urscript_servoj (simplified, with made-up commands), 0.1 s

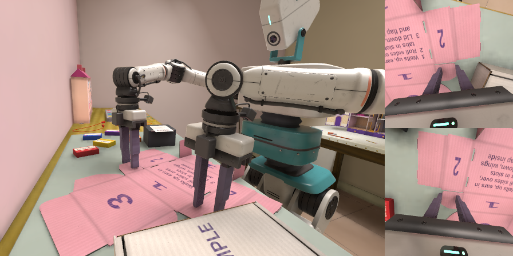R joints 102 21 -111 62 -69 79 -155, 585 -154 826, -2 6 -100, -21 98 6, 44. L joints 90 34 -88 86 -88 89 -115, 520 156 827, 1 -6 -100, -21 98 -6, 43. Torso joints 249. Base. Camera 767 433 1072, -56 -80 -21, -82 56 6
right: servoj([1.7798, 0.3631, -1.9443, 1.0773, -1.1984, 1.3866, -2.7097])
right: rq_move(168)
left: servoj([1.5791, 0.5896, -1.5422, 1.5083, -1.5411, 1.5517, -2.0156])
left: rq_move(170)
set_torso([0.249])
set_base([0.000, 0.000, 0.0000])

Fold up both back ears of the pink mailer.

right: servoj([1.7876, 0.3795, -1.9018, 1.0534, -1.1509, 1.4147, -2.7442])
right: rq_move(171)
left: servoj([1.5878, 0.6189, -1.5025, 1.5258, -1.5062, 1.5356, -2.0257])
left: rq_move(172)
set_base([0.000, 0.000, -0.0002])
